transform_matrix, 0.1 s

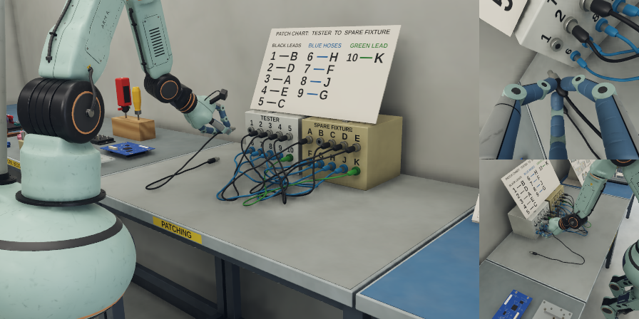R 512 129 123, 81 -1 -58, -58 -12 -81, 9, tips 0 -12 147, 12 4 145, -13 4 145. Base. Camera -468 -923 415, 68 69 -26, 70 -71 -4
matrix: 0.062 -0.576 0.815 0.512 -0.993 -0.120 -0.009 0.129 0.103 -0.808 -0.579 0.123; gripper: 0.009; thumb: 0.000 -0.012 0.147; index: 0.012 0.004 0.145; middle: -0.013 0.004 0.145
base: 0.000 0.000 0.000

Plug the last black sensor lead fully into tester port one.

matrix: 0.020 -0.588 0.808 0.512 -0.986 -0.145 -0.081 0.100 0.165 -0.795 -0.583 0.123; gripper: 0.000; thumb: 0.000 -0.012 0.146; index: -0.001 0.001 0.139; middle: 0.000 0.003 0.139
